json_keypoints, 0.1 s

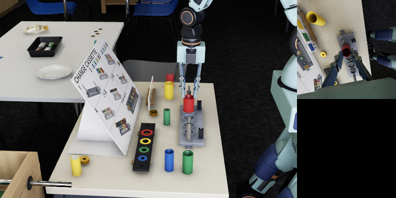R 373 -164 901, 0 0 -100, -100 0 0, 29. Base. Camera 408 1173 1548, 8 -89 -45, -100 -8 -2
{"arm": {"points": [372.0, -164.1, 1020.6, 397.2, -164.3, 900.7, 348.0, -164.0, 900.5]}, "base": [0.0, 0.0, 0.000]}

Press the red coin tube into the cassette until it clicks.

{"arm": {"points": [362.7, -188.7, 1035.6, 403.5, -188.9, 915.8, 323.1, -188.5, 915.4]}, "base": [-0.1, 0.0, 0.000]}
